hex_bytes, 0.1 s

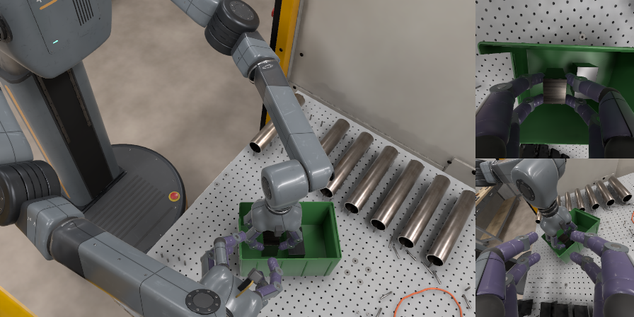R 50 846 332, 32 54 78, 77 32 -54, 58, tips 22 -38 176, 22 39 176, -22 39 176, -22 -38 176. L 116 1048 466, 0 100 0, 100 0 4, 33, tips 22 26 176, 22 -26 176, -22 -26 176, -22 26 175. Camera 1129, 3 83 55, 100 -3 0

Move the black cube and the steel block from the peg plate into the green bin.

8008008008008008009F0800800800800800800800800800800800800802803825800800800E11800800800800800800800800800800800800
